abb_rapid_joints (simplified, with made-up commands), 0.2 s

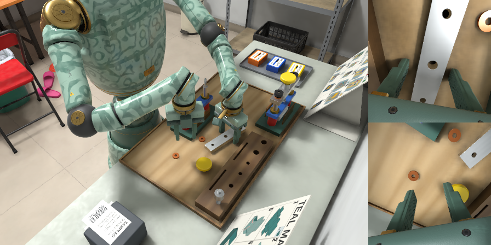R joints 56 32 -54 104 110 -137 -27, 460 -173 111, 0 0 -100, 72 70 0, 42. L joints 63 -7 -63 48 80 -107 -23, 533 -19 23, 0 0 -100, -97 25 0, 60. Torso joints 355. Base. Camera 870 -676 822, -45 54 -71, 79 61 -4
T_ROB_R: MoveAbsJ [55.7,32.3,-53.6,103.7,110.5,-137.1,-26.8], v10, fine, tool0;
T_ROB_R: g_MoveTo 41.6;
T_ROB_L: MoveAbsJ [63.2,-6.8,-62.6,48.5,79.8,-107.2,-22.8], v10, fine, tool0;
T_ROB_L: g_MoveTo 60.2;
Set_torso [354.8];
Set_base [0.0,0.0,0.0];

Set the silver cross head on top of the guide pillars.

T_ROB_L: MoveAbsJ [63.3,-7.0,-62.6,48.1,80.0,-107.4,-22.9], v10, fine, tool0;
Set_base [0.2,-0.2,0.0];
